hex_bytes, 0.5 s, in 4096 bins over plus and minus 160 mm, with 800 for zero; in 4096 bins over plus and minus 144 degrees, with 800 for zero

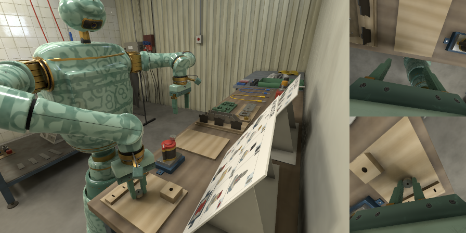R -131 404 402, 0 100 0, -82 0 -58, 23. L 18 284 793, 0 100 0, -60 0 -80, 84. Base. Camera 433, -2 38 93, 100 5 0

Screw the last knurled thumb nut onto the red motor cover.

7CC79C67E8007FF78FDEB8008008008008008003C7800800800
